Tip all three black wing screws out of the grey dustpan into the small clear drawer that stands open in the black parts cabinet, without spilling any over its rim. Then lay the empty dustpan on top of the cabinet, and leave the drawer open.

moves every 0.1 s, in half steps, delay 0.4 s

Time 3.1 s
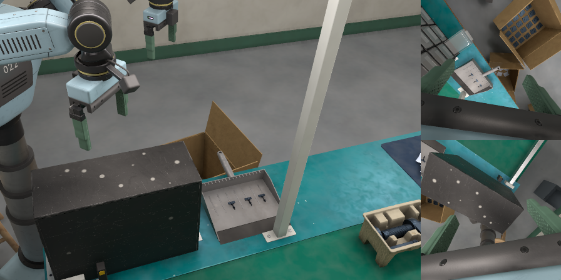C541 R457633411499600500457500410110e385592402 L476651528500600501542499591110e447610595

hold
L500500498
L499504494498498502500
L498508484493494505500
L497512473487490507500
L496514461483486510500
L494516451478482514500
L493518441476476517500e509508491
L494518433471472521500e511508489
L495516425469466527500e513514489
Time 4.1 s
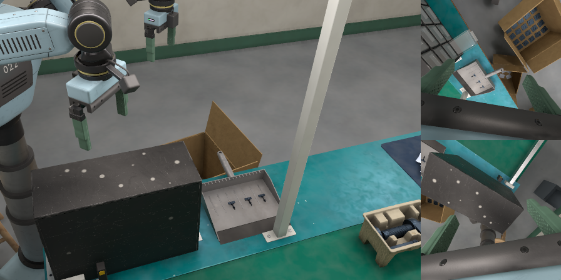C541 R457634411499600500457500410110e385592402 L475653523497600494537507593110e448611594

L497514419466460530500e516518488
L502510414466454536500e516522488
L509504408465448542500e518524486
L519502408464442546500e518526486
L531500411464438552500e518530488
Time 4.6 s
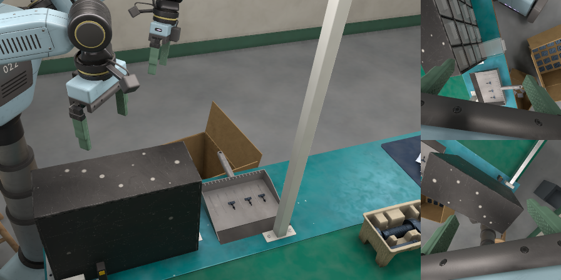C541 R457633411499600500457500410110e385592402 L474657507484594469511533594110e451613591

L544498419465432558500
L561500425467428563500
L576508436466426567500
L589518448468422571500
L599530463471418575500
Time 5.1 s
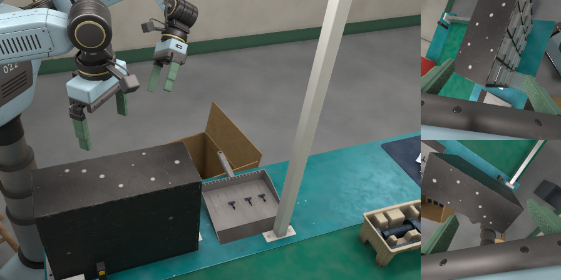C541 R457633411499600500457500410110e385592402 L478659483477568431449553568110e456620587

L605548476472418581500
L606566490472416583500
L604582506472414583500
L596594521470414581500
L587602534469414577500
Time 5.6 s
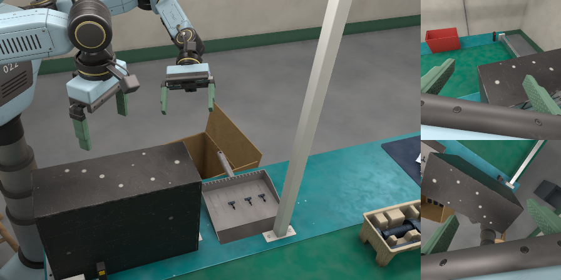C541 R457633411499600500457500410110e385592402 L502664466510533406400502490110e462632580

L574604543469412575500e507544473
L558606551468414571500e508542467
L544606557468414563500
L525608561471416559500
L509604561474420553500
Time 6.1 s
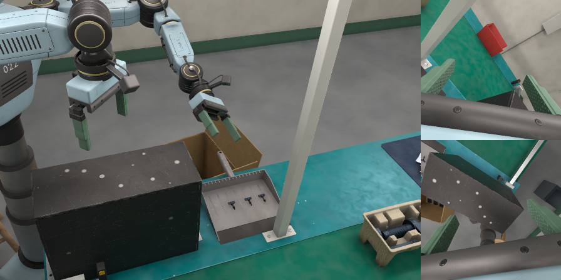C541 R457633411499600500457500410110e385592402 L526685469553533422452435441110e464642574

L493600562479424546500e496540479
L479592558483430540500e496534479
L471582555488438535500e496532483
L466574548493446529500
L465562542495452524500
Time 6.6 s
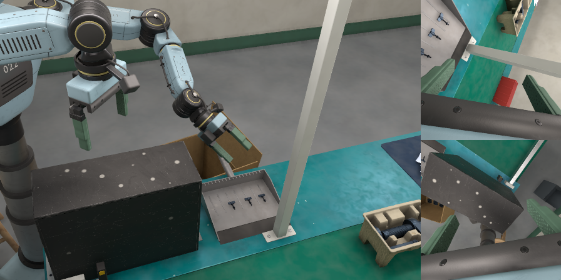C541 R457634411499600500457500410110e385592402 L536714485575555463543417464110e465655567

L466550532496460520500
L471538525498470514500
L480524518499480510500
L487514511499488506500
hold
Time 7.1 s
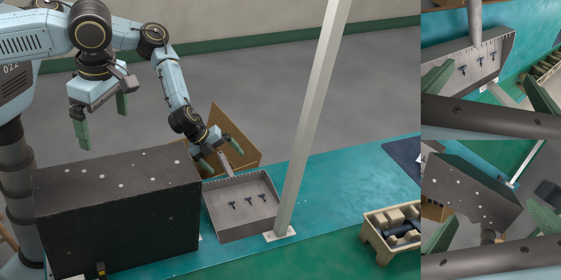C541 R457634411499600500457500410110e385592402 L527738500564577499576436512110e463665562

hold
hold
hold
L504504500500500500460
L506508501500500500460
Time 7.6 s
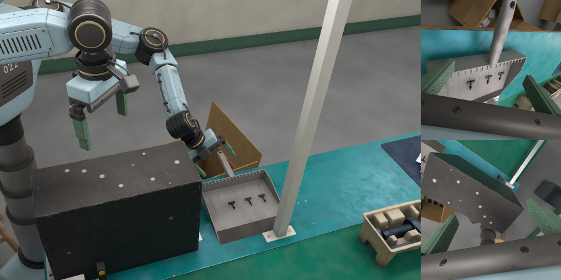C541 R457633411499600500457500410110e385592402 L523742504559581507578441523110e463667562

L510514501500500500460
L516520502500500500460
L524528505500500500470
L528534503
L528534501
L526534503
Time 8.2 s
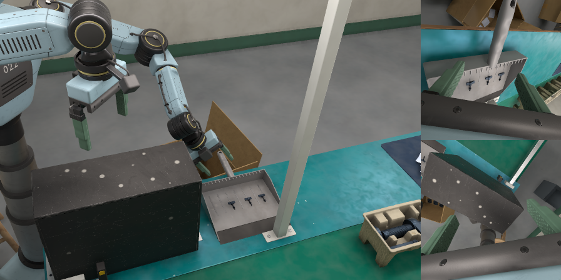C541 R457634411499600500457500410110e385592402 L525744504559581507578441523075e463668560

L524532503
L522528503
L520526502
L518522502
L514518502
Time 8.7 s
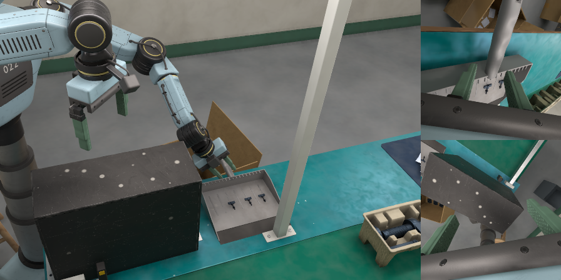C541 R457634411499600500457500410110e385592402 L532754505559581507578442523045e461674553

L512522501
hold
hold
hold
hold
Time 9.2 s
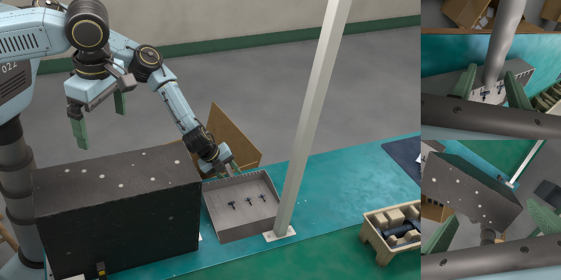C541 R456633412499600500457500410110e385592402 L536757506560580507577440523046e460676548

L500520498497500506460
L500520498497500506460
L498522498499500506460
L498522498499500506490
L498522498499500506490
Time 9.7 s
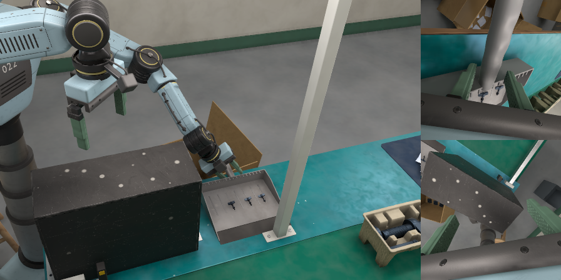C541 R457633411499600500457500410110e385592402 L537757506561579507576439522044e460676548

L498522498497500508490
hold
hold
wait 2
L498512500499500508510
L496502502499500508506
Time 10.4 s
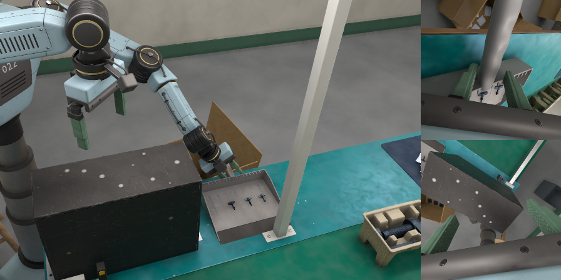C541 R457633411499600500457500410110e385592402 L537757506561579507576439523043e460677548

L496500504
L495496507
L493504505
L496510500
L500510496
L501506494
L500502496
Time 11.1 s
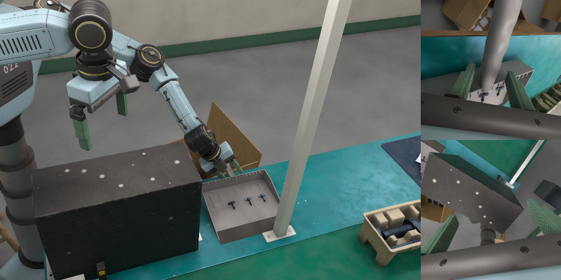C541 R457633411499600500457500410110e385592402 L537757507559581507578441523049e460676550

hold
hold
hold
L500500498500500498460
L500500498500500500460
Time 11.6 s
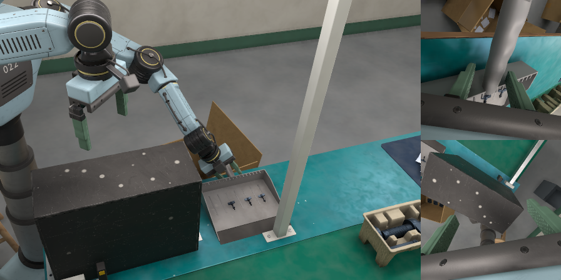C541 R457633411499600500457500410110e385592402 L536759506558581507578442523049e460677549

L500500498500502500460
L502500498500502500467e502494498
L500500498e502496498
Le502498500
hold
hold
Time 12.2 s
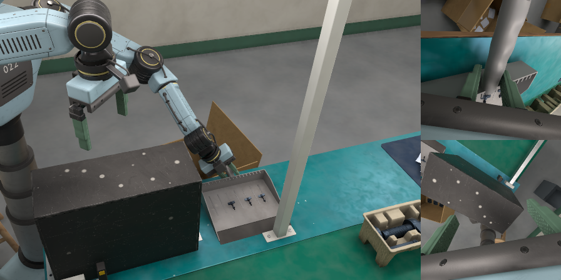C541 R457633411499600500457500410110e385592402 L537759506559581507578441523030e460676548

hold
L498496502
L497488506
L496476516498500498500
L493466523
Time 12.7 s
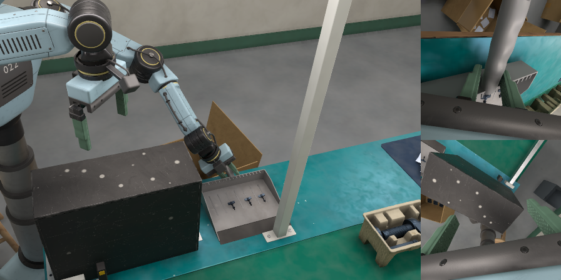C541 R457633411499600500457500410110e385593402 L537759506559581507578442523030e460676548

L491462525496500500500
L491464523
L496474516
L497484510
L498492504
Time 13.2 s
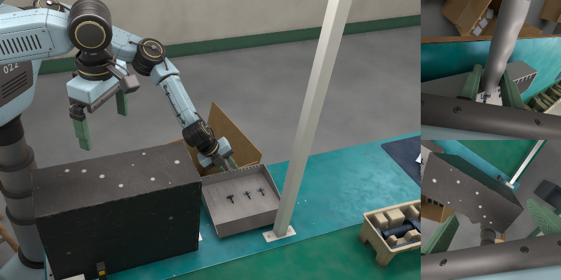C541 R457633411499600500457500410110e385593402 L535753510559581506578441523030e462672558

L500496500
L502498500496498498500
hold
hold
L499496506498502500500
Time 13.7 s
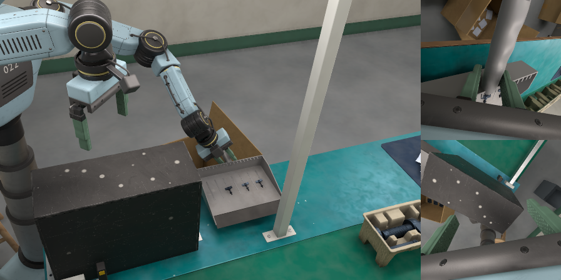C541 R458634411499600500457500410110e385593402 L534749513559581506578442523030e462670562

L502492514498504500500
L507484529498506500500
L508478537496510500500
L511474548496516504500
L508472551495524507500e495464558
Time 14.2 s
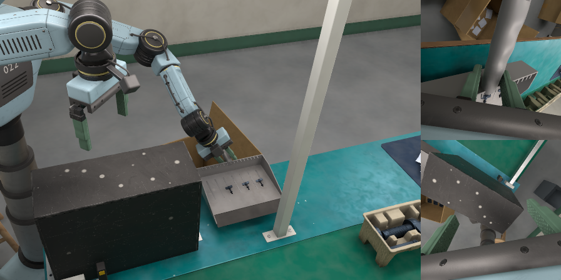C541 R458634411499600500457500410110e385593402 L534748515559580505578441523030e462669565

L506470551495528511500
L504472549496528514500
L501474542496528516500
L498474536498528518500
L495474526498528520500
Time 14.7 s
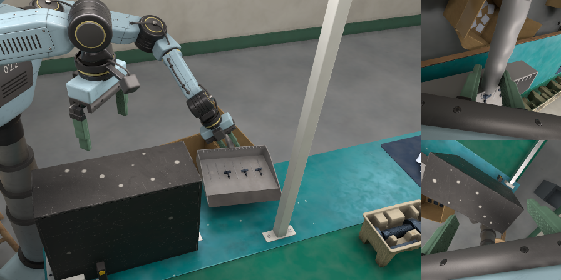C541 R458633411499600500457500410110e385592402 L536741527554584492584447509030e460661579

L488476517500528520500
L482476512502528520500
L481476508502526520500
L477476503504526521500
L476476501504528519500
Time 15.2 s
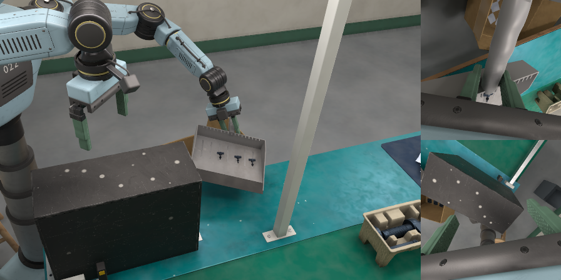C541 R458634411499600500457500410110e385592402 L535735536536591480591461488030e459657585

L476474499504528519500
L476474497506528519500
L474474497508528519500
L472474497510528517500
L474472495511528513500
